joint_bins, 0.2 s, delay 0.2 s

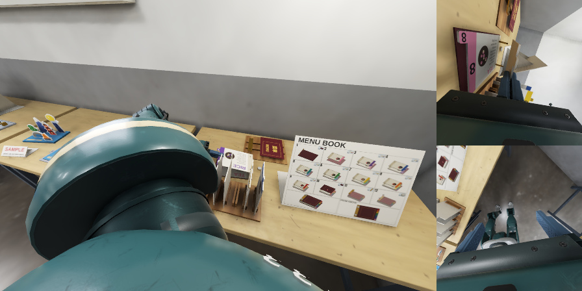R joints 139 44 -108 106 -52 97 -120, 375 -182 457, 0 0 -100, 0 -100 0, 110. L joints 38 77 -107 55 44 80 -58, 364 524 81, 75 -64 -17, 13 -11 99, 2. Torso joints 485. Base. Head 59 40. Camera 73 73 602, 40 65 -64, 86 -52 0

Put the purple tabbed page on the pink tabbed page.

128 128 128 128 128 128 128 255 127 127 128 127 128 129 128 0 128 128 128 128 128 128
